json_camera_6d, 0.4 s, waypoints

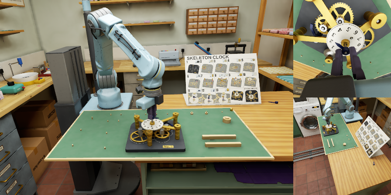R 27 70 789, 5 92 38, -64 32 -70, 14. Base. Camera 482, -5 -92 -38
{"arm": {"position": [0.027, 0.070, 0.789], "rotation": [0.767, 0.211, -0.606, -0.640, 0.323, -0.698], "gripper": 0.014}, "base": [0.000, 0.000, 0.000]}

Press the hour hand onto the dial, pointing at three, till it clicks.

{"arm": {"position": [0.027, 0.072, 0.791], "rotation": [0.766, 0.213, -0.606, -0.641, 0.318, -0.699], "gripper": 0.000}, "base": [0.000, 0.000, 0.000]}
